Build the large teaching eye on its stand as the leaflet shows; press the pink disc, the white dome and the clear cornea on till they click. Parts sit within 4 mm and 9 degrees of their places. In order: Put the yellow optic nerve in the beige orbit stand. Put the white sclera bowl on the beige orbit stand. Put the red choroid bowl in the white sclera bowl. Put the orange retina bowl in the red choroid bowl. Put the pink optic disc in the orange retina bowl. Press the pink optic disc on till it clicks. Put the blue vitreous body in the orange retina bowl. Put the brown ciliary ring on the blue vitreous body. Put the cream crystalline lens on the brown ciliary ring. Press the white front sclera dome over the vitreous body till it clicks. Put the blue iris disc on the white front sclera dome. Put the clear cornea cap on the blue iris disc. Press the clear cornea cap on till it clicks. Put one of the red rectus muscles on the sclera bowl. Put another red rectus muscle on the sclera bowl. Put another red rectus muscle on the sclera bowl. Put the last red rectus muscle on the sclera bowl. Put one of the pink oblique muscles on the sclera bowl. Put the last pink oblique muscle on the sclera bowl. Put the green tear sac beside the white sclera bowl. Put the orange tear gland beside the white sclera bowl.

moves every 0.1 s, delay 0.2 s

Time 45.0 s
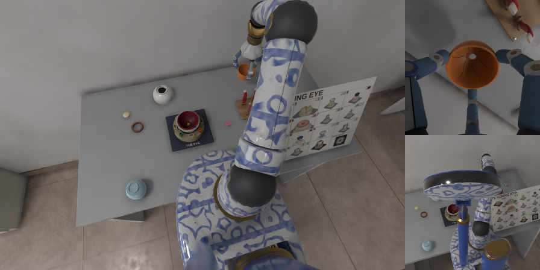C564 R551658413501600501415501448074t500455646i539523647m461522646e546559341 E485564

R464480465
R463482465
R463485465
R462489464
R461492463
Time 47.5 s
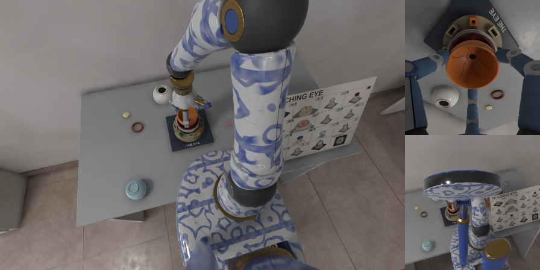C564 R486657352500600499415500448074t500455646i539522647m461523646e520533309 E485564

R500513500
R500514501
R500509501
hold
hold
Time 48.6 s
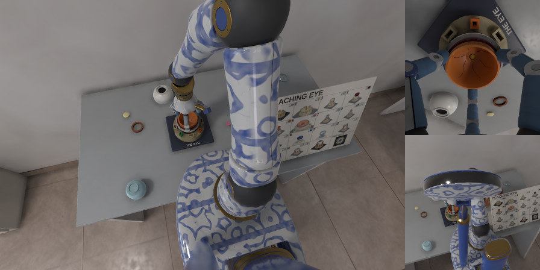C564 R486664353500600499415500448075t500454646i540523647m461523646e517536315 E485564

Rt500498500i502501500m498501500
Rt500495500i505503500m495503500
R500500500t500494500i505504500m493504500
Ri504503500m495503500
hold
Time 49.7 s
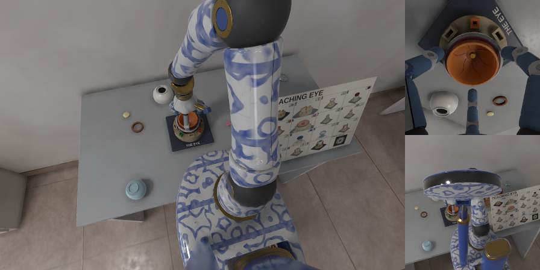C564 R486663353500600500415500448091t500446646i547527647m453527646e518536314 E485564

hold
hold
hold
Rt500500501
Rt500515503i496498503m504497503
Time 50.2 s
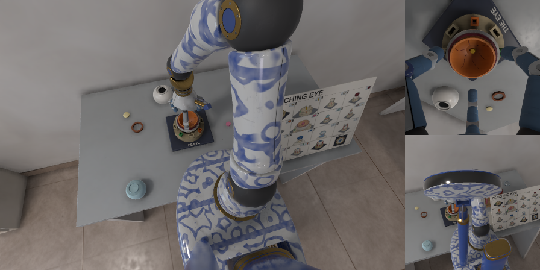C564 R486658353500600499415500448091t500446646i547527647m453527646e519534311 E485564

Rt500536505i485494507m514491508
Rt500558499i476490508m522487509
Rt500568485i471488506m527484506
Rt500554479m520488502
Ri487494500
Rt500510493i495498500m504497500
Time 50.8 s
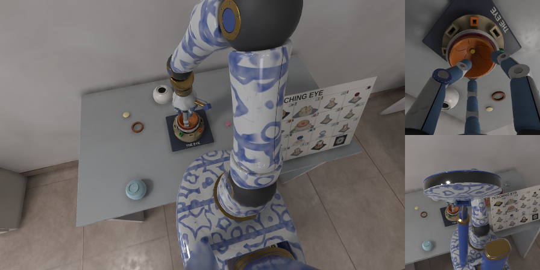C564 R486658353500600499415500448031t500501649i528520655m470517656e519534311 E485564

Rt500505496i495498500m504497500
R501498500
R504492501500499500500
R510487502500497500500i499499499
R525491507499493501500i499499499
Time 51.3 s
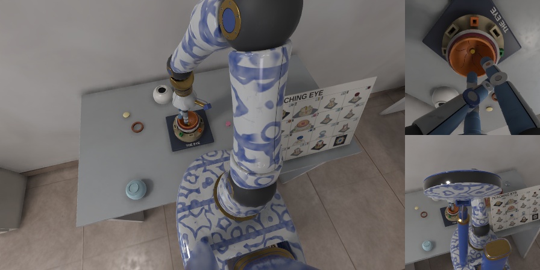C564 R486658353500600499415500448033t500533631i515514656m483509656e519534311 E485564

R542500512497488501500
R553512516496485501500i499499499e518504513
R556521517496484502500i499499499
R555526516497484502500t500499501i505503501
R555529515497485502500
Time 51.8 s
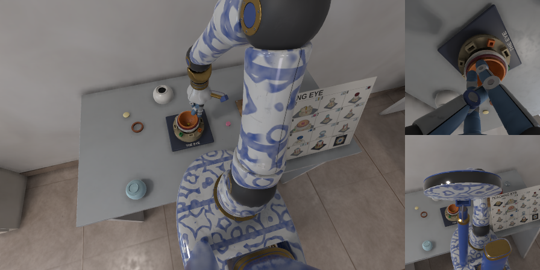C564 R502657357499600496424497435027t500534630i508510654m484508656e526533311 E485564

R549532513497486501500
R541533512498488501500t500499501
R526529508499492501500
R514522504500496500500
R505512501t500501499
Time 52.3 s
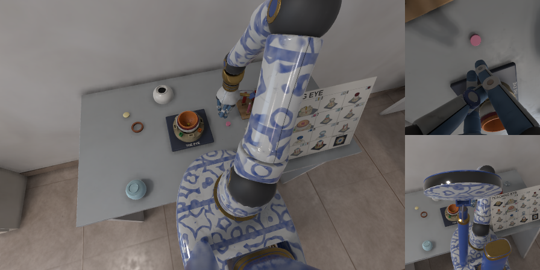C564 R528672364497599490443490419026t500533630i507509654m484508656e540543326 E485564

R501504500t500499500
Rt500499500
Rt500499500
Rt500501500
hold
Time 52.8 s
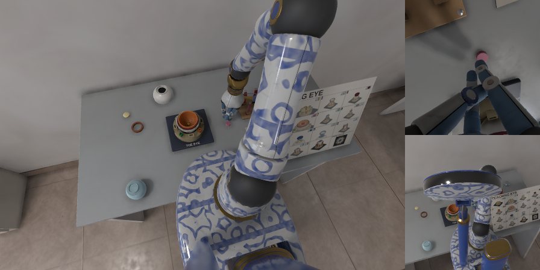C564 R532678365497599489446489417026t500534630i508509654m484508656e543547330 E485564

Ri504498501
hold
hold
hold
Ri502501501
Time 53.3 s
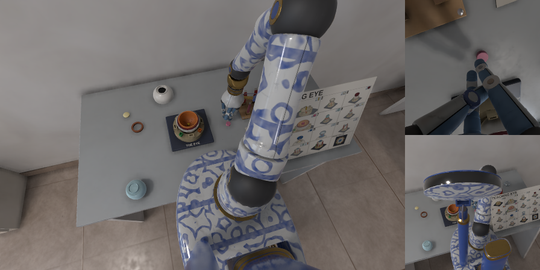C564 R532678365497599490446490417026t500534629i509507655m484508656e542547330 E485564

Ri502501501
Ri502501501
Ri502501501
Ri502501501
R500500500
Ri502501501
hold
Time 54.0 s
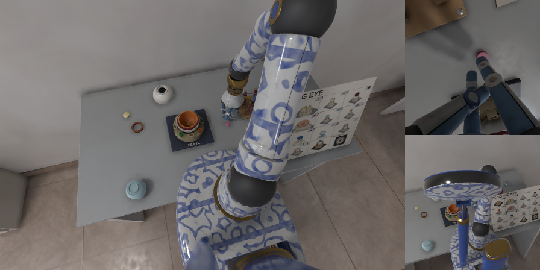C564 R532678365497599490446490417029t500534629i513508656m484508656e542547330 E485564

Ri502501500
Ri502501500
hold
Ri503501501
Ri503501501
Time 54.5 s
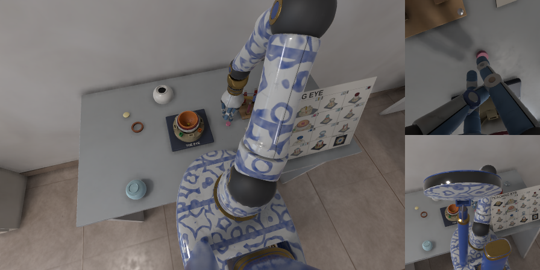C564 R532678365497599490446490417029t500535629i513508655m484508656e542547330 E485564

hold
Ri502502500
hold
hold
Ri503501501
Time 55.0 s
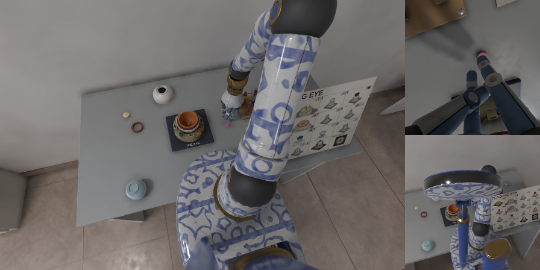C564 R532678365497599490446490417030t500535629i515508656m484508656e542547330 E485564

Ri503501501
hold
Ri502501501
hold
Ri502502500
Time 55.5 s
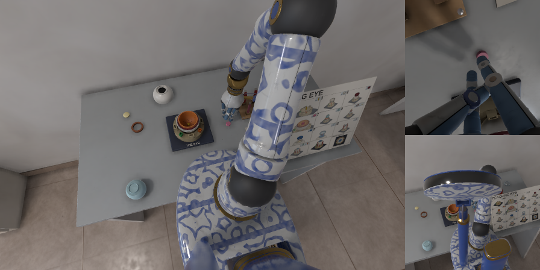C564 R532678365497599490446490417030t500535629i514508656m484508656e542547330 E485564

hold
Ri502501500
Ri502501500
Ri505503501
Ri506503501
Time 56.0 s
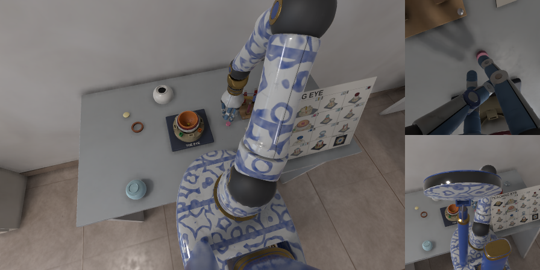C564 R532678365497599490446490417031t500535629i516510656m484508656e542547330 E485564

Ri506503501
Ri506503501
Ri506503501
Ri505503501
Ri504502500
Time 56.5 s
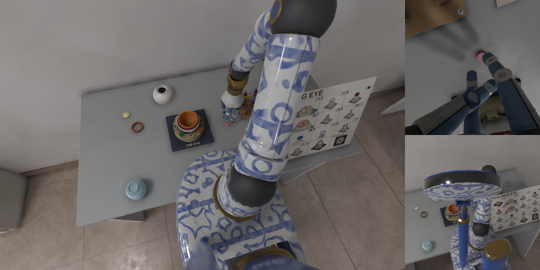C564 R532678365497599490446490417037t500535629i524514657m484508656e542547330 E485564

Ri502502500
Ri502502500
R500503498i503502500
R501509494i503502500
R501514493i503502500
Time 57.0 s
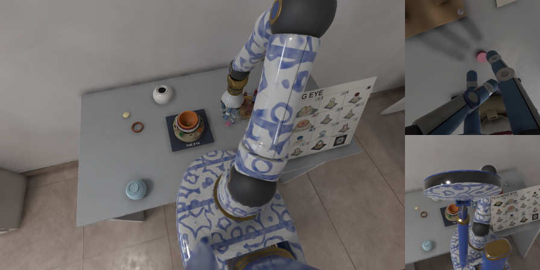C564 R532678365497599490446490417041t500535629i529517658m484508656e542547330 E485564

R501515496i504502500
R500512498i504502500
Ri504502500
Ri504502500
Ri504502500
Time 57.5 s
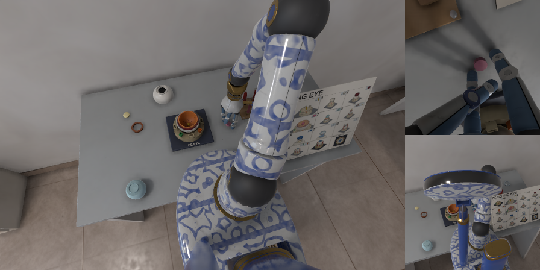C564 R532684363497599490446490417044t500535629i534520658m485508656e543550333 E485564

Ri504502500
Ri502501500
Ri495497500
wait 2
Ri495497500
Ri495497500
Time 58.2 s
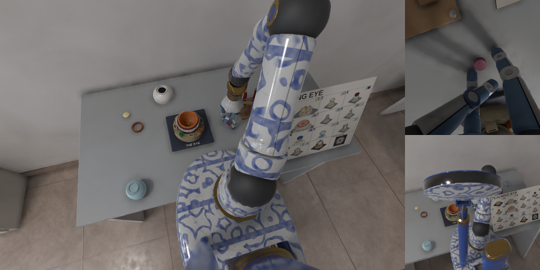C564 R532684363497599490446490417045t500535629i535520658m485508656e543550333 E485564

Ri495497500
Ri495497499
Ri495497499
Ri495497499
Ri495497499
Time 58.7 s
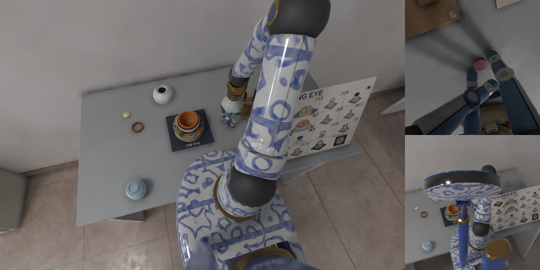C564 R532684363497599490446490417039t500535629i528516658m485508656e543550333 E485564

Ri495497499
Ri495497499
Ri499499500m500501500
Ri502501500m500501500
Ri498500499m500501500
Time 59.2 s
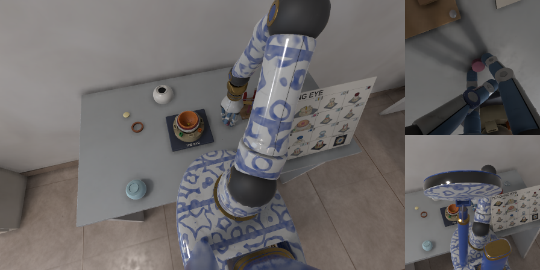C564 R532684363497599490446490417034t500535629i521512656m485508656e543550333 E485564

Ri498499499m500500501
hold
Ri499500500
hold
hold
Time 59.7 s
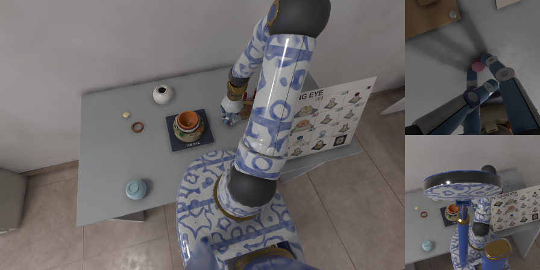C564 R532684363497599490446490417034t500534629i521512656m485508656e543550333 E485564

Rm499501500
hold
Ri498499500
Rm498502501
Rm497502501
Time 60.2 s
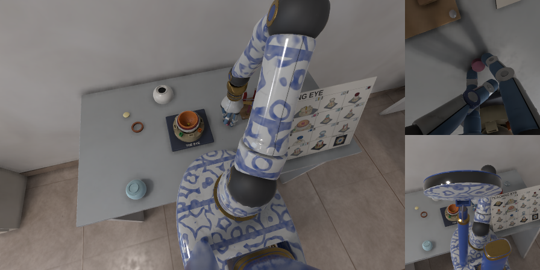C564 R532684363497599490446490417034t500534629i522512656m486507655e543550333 E485564

hold
Rm499501500
hold
hold
hold
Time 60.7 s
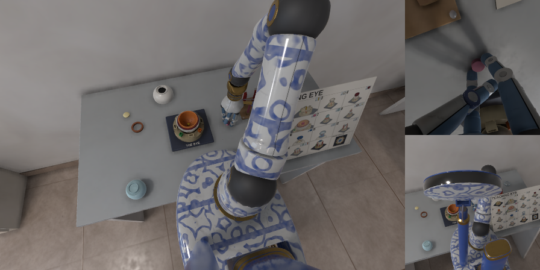C564 R532684363497599490446490417034t500534629i521512656m485508656e543550333 E485564

R501499500
R501493500i499500500
R500491500m501500500
hold
hold
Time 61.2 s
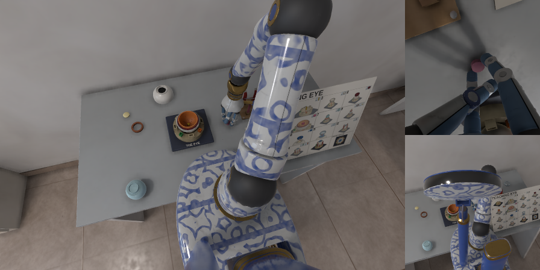C564 R532682363497599490446490417035t500534629i521511656m484508656e543549332 E485564

hold
R500498500
R499494500
R497483499
R492470498
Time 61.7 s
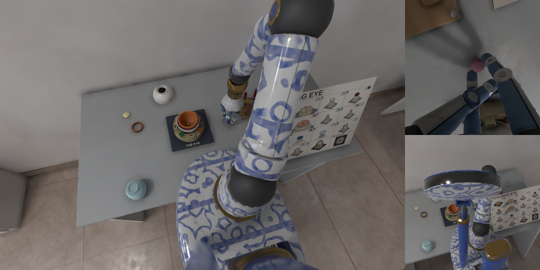C564 R532681363497599490446490417035t500534629i521512656m485508656e543548331 E485564

R483457497
R474450496
R464452493
R454460491
R445474490m500500499
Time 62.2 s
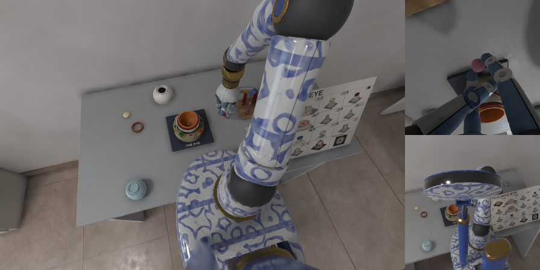C564 R524662362497599490446490417035t500534629i521512656m485508656e539538319 E485564

R439488490
R440500490
R447507490m500500501
R463512492
R479514496
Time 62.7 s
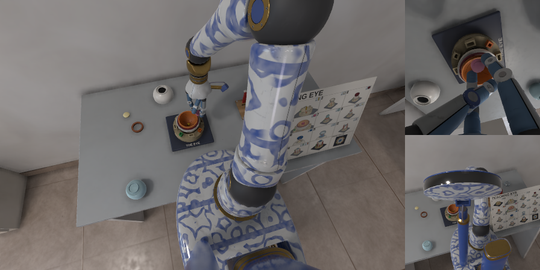C564 R495654357498599490446490417035t500534629i521512656m484508655e528534313 E485564

R491510499
Rm501500500
hold
hold
hold
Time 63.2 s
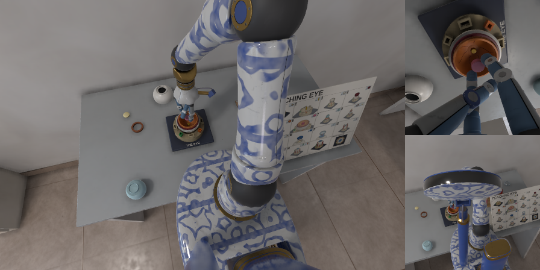C564 R487658355497599489446490417035t500534629i521512656m484508656e524537318 E485564

R500503499
R500505499
R500506500
R500506501
R500510500
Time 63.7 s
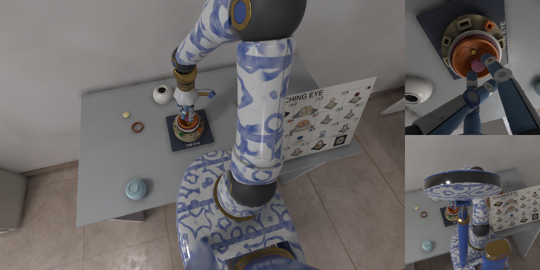C564 R487660355497599489446489417035t500534629i521512656m484508656e524538318 E485564

R500514500
R500517500
R500518501
R500516500
R500512500
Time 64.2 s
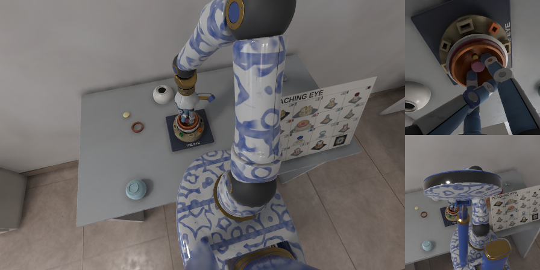C564 R487666355497599489446489417035t500534629i521512656m484508656e522540323 E485564

hold
hold
Rm499500500
R500501500
hold
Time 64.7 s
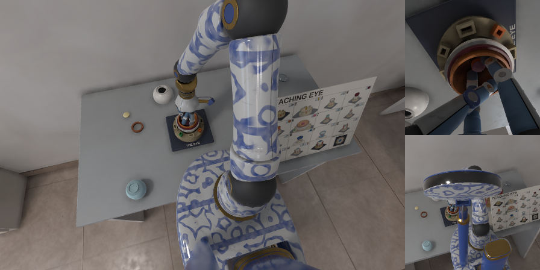C564 R487670355497599489446489417034t500534629i521512656m485508656e521543326 E485564

hold
Rm498503501
Rm497503501
Ri500499500
Rm498502500
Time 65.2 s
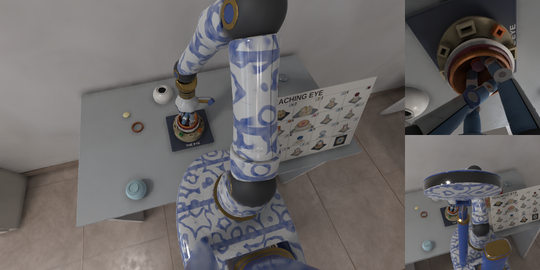C564 R486670355497599489446489417034t500534629i521512656m486507656e521543326 E485564

hold
Ri503502500m500499500
Ri504503501m501500500
hold
hold
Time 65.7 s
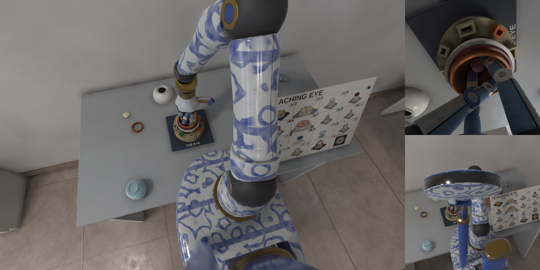C564 R486670355497599489446489417034t500534629i521512656m485508656e521543326 E485564

Ri504502501m499500500
hold
Ri504502501
Ri504502500
Ri505501500
